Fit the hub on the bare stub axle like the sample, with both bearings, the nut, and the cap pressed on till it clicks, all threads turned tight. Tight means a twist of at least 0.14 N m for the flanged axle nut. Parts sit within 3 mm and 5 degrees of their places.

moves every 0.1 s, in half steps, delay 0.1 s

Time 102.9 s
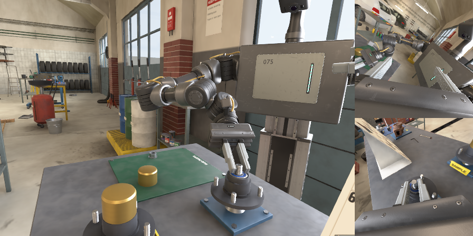C512 R535552356506553415400500493022e471521445 L593488372440507580572463558110e678531328

R485476512514500502500
R475452527512504503500
R462434548517510506500e493348469
R445428562525518511522e505296472
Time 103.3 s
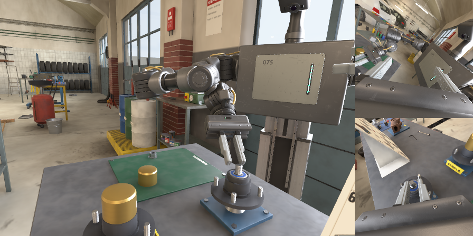C512 R531546359504559420400499494022e470509440 L592488371440507580572462558110e677531327

R430438571531522512500e510286497
R421452574533522510500e512306534
R416470581533522508500e505348559
R414488587534520504500e500388572
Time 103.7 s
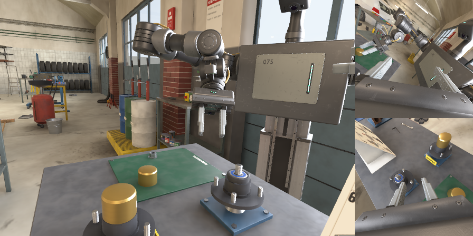C512 R517534374489574433401492507044e471470440 L592488371440507580572462558110e677531328

R413508589534518502500e489432575
R414522585534518500500e480472570
R418538581535518496500e472506565
R423546578533518494500e471522559
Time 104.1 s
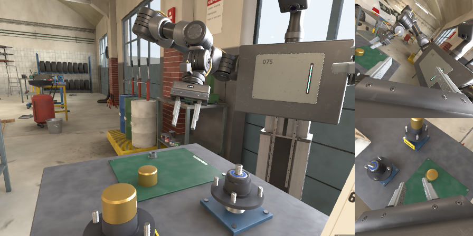C512 R500536391482587454402489518044e469455455 L592488371440507580572462558110e677531328

R429556578531516491500e472532555
R433562577529516491500
R437566575527516489500
R443570574528516487500
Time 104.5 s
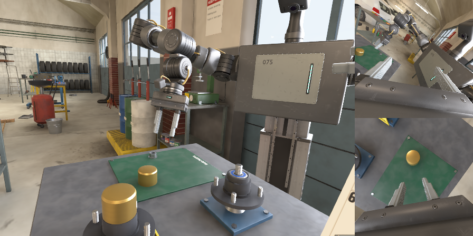C512 R486548407483595475404490527044e463461467 L592488371440507580572462558110e677531327

R451576575526516483500
R459576574524516481500
R472570571520514482500e485544541
R485560563516512486500e490532531
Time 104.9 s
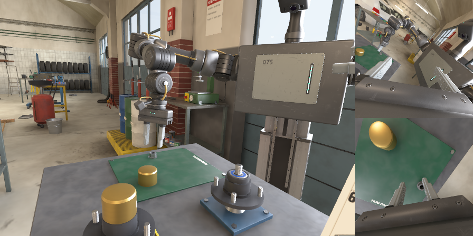C512 R477563422494600494407497536044e458471477 L592488371440507580572462558110e677531328

R497544548509508491500
R504528533505504494500
R504514517
hold
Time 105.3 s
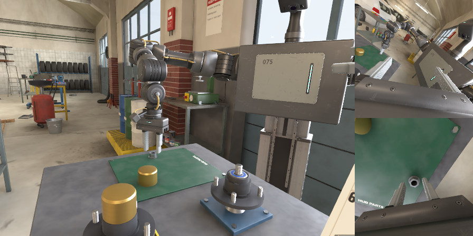C512 R476571431500600500409500541044e457477482 L592488371440507580572462558110e677531328

R500502500
hold
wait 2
R502508502
R502518502
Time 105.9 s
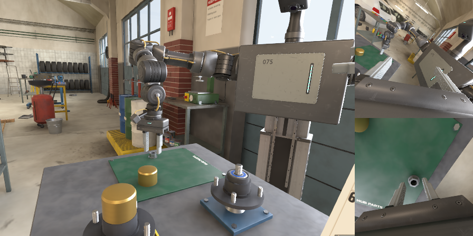C512 R476572431500600500409500541044e456478483 L592488371440507580572462558110e677531328

R502522502
R500518502
R500510502
hold
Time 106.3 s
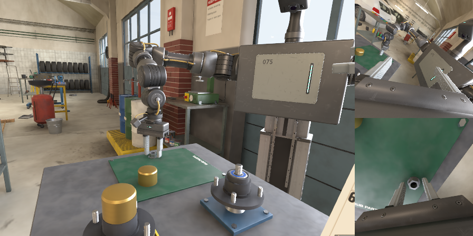C512 R476576432500600500409500541044e456480482 L592488371440507580572462558110e677531328

hold
R500500500500500500467
hold
hold
hold
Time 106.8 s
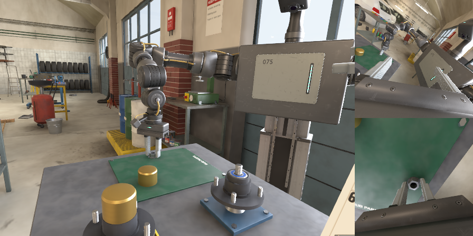C512 R476576432500600500409500541033e456480482 L592488371440507580572462558110e677531328

hold
hold
R514480483500486500500
R530460463500470500500
R547446441500446500500
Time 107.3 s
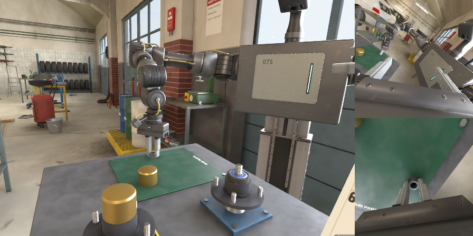C512 R477575431500600500407500538023e456480481 L592488371440507580572462558110e677531328

R559446426500428500500e522454414
R564448419500418500500e529452405
R566452417500418500500e535454403
R566454417500418500500
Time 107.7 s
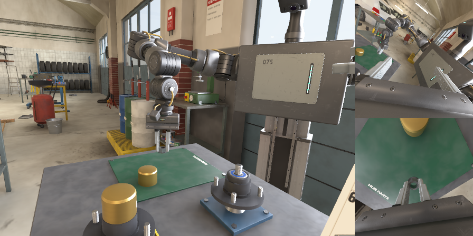C512 R488564417500600500400500493023e460471465 L592488371440507580572462558110e677531328

R568456417500418500500
R568458415500416500500
R568460415500418498500
R568462413500418498500
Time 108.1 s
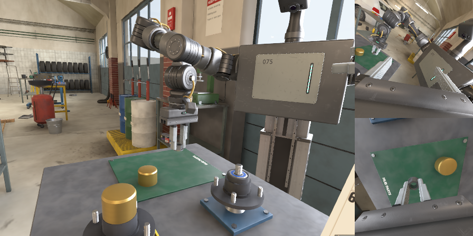C512 R501555400499600500421500439023e469463446 L592488371440507580572462558110e677531328

R568464413498416500500e571462422
R568466413498416500500
R568468413498418500500
R570472411500418500500
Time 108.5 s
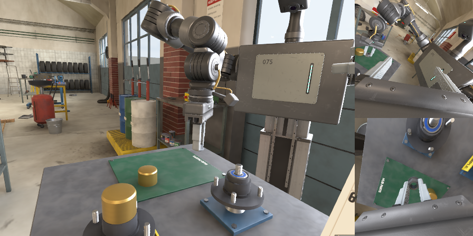C512 R515548382500600500468500405023e483456429 L592488371440507580572462558110e677531328

R570478413500418500500
R563486421500426500500
R554496432498436500500
R538508452498460500500
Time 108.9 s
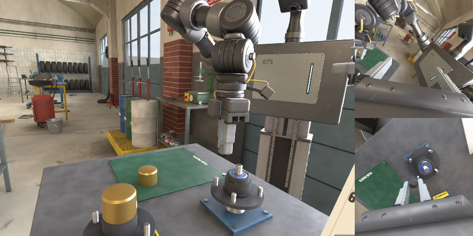C512 R529543364500600501523501403023e501452416 L592488371440507580572462558110e677531328

R519516474498482500500
R507516491
R500510498
hold
